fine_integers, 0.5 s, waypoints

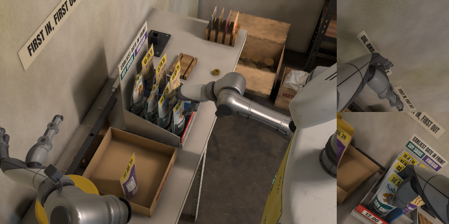R 475 -414 143, 31 3 -95, 95 7 31, 27, tips 15 29 134, 25 72 136, 7 72 135, -12 73 131. L 620 93 639, 43 -90 2, -88 -42 24, 104, tips 9 10 133, 25 -112 135, 7 -113 135, -11 -113 131. Base. Camera 199 435 1294, 21 -57 -79, -94 -35 0
47501,-41378,14341,19816,21342,3418,2677,1504,2911,13401,2480,7212,13561,652,7204,13511,-1150,7281,13135,62049,9281,63935,15649,-7327,13681,10370,877,990,13310,2492,-11246,13485,651,-11253,13532,-1136,-11324,13128,0,0,0

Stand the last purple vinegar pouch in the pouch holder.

47518,-41516,16107,19824,21334,3408,3491,1404,2361,13401,2480,7762,13561,653,7754,13511,-1150,7831,13135,62036,9224,63953,15642,-7337,13692,10370,877,987,13310,2493,-11248,13484,651,-11252,13532,-1136,-11324,13128,1,2,5
